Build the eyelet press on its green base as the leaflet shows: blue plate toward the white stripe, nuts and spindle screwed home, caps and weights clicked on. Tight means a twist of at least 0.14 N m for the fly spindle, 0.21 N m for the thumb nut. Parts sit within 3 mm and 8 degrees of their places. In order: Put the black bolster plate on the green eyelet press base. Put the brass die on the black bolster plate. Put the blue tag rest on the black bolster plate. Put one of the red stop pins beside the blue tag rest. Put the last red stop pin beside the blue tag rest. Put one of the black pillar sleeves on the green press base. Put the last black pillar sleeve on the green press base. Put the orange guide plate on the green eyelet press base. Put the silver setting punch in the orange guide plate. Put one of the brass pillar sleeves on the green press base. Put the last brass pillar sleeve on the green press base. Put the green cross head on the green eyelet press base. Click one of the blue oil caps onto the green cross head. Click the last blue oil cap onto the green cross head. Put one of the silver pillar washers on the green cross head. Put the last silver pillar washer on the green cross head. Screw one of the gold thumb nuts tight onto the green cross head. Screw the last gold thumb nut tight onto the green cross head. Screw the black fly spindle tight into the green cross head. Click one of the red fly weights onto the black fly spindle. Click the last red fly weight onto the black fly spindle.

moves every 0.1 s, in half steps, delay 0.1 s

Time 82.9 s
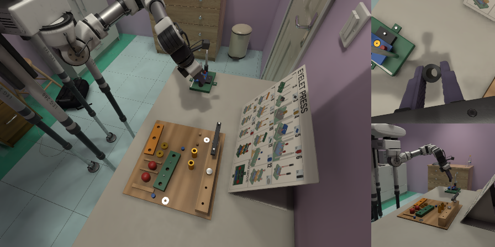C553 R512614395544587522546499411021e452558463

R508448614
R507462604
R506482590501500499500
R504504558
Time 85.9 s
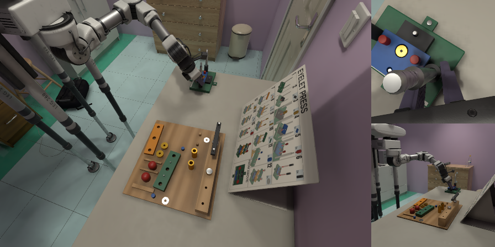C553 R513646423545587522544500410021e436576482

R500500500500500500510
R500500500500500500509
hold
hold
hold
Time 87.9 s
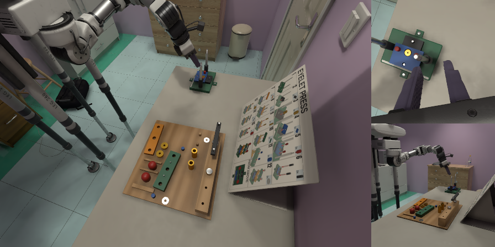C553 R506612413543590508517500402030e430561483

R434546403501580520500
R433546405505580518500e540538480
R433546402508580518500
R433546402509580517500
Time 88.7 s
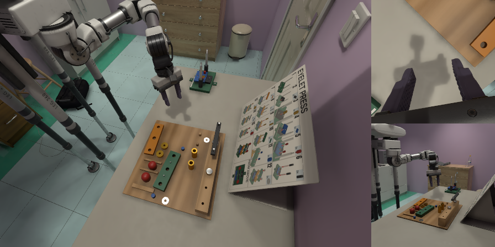C553 R479631374511598484418500442052e449572471

R434546403519578506500
R437542406519576504500
R443536417516566501500e557514389
R454532435511554500500
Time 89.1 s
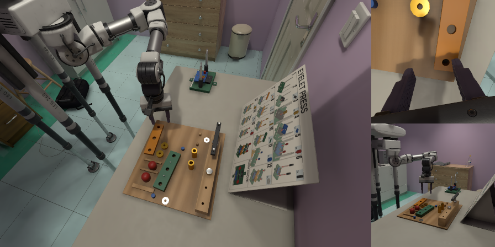C553 R465640354500600494400499495052e465574448

R472532460507534498500
R487530479503516500500
R496518493500506500500
R499506499
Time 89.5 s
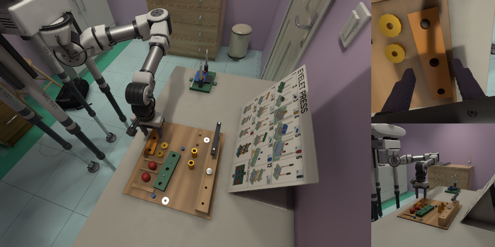C553 R459647345499600501402499522052e471577434

hold
hold
R499508501
R499516501
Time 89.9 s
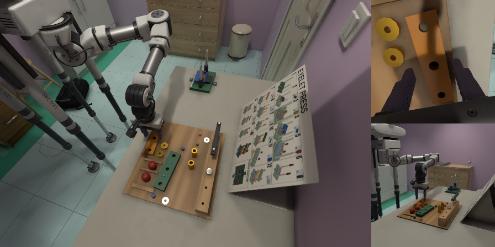C553 R459648345499600500403499523052e471577434

R500524500
R500526500
R500522500
R500514500
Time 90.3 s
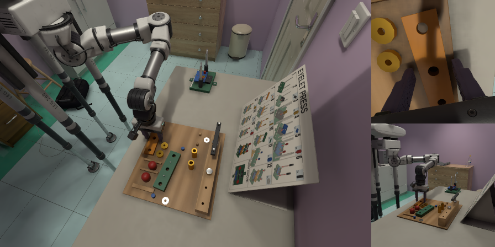C553 R458653345499600500403499523052e471579433

R500506500
hold
hold
R500500500500500500476
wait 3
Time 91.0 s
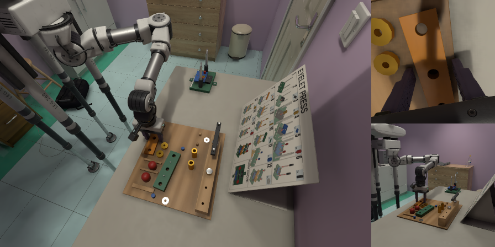C553 R458654345499600500403499523052e471580433

hold
hold
hold
hold
R500484500
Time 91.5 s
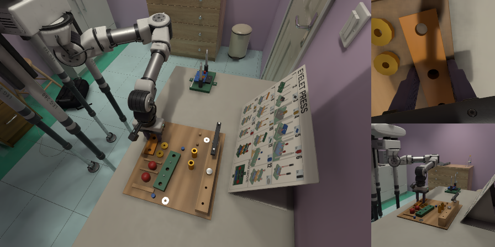C553 R458654345499600500403499523040e471580433

R504464507
R518442528
R535426554500502500500
R552426579
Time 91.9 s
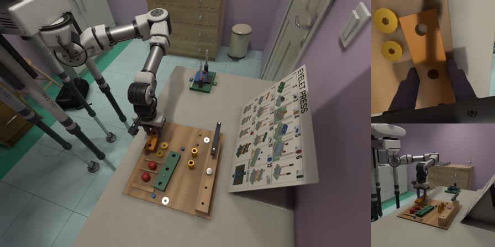C553 R461646348499600500403499523040e470577436

R560434594500502500500
R565440601500502500500
R565440601500504500500
R565440601e446488573
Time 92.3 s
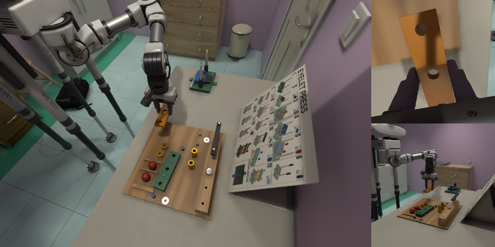C553 R473633367499600499403499525040e461570455

R565440601501502499500
R565440601501502499500
R565440601500504500500
R565440601
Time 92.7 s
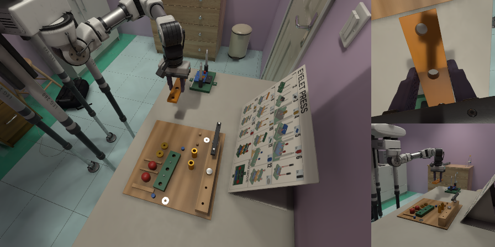C553 R486621388499600499404499527040e449567469

R566444602500502500500
R567456604501502499500
R569472608503504500500
R572486611
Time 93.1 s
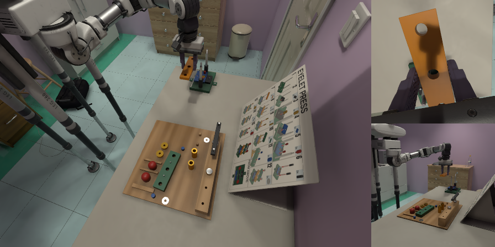C553 R500611409499600499404499530040e441565476

R571496609500502500500
R563500600500502500500
R551502583501502499500
R534510551501502499500
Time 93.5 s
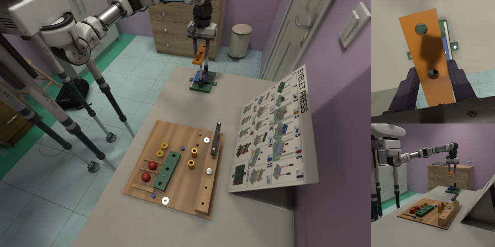C553 R514610431498600499405499532040e439567479

R516518523
R506514505
hold
hold
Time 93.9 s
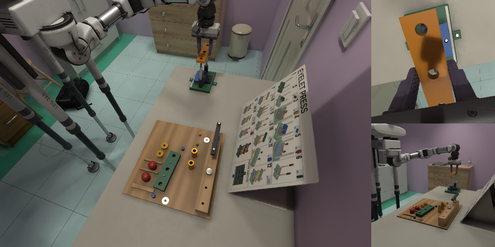C553 R517613436499600499405499532040e439568479

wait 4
R499496499
hold
hold
hold
R500502500
R500506500500500497500
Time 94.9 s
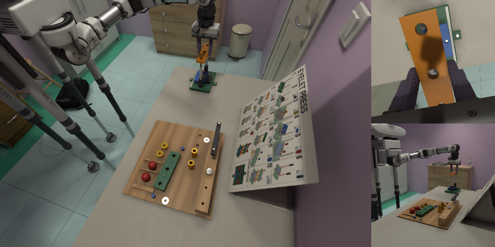C553 R517613435499600499405499532040e439568479

R499514499
R499518499
R499522501
R499524501
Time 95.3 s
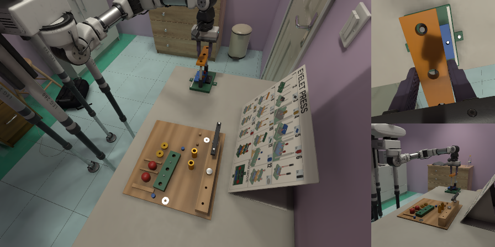C553 R517617435500600499405500532040e439570480

R500530500
R500536500
R500548500
R500558500
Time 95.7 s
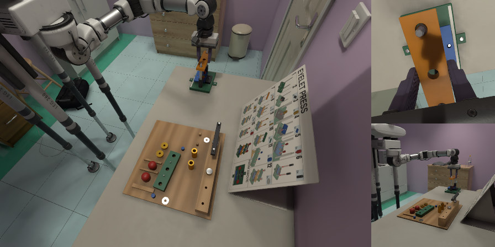C553 R517625435500600499405500532040e438573480

R500562500
R500556500
R499540499
R499520499
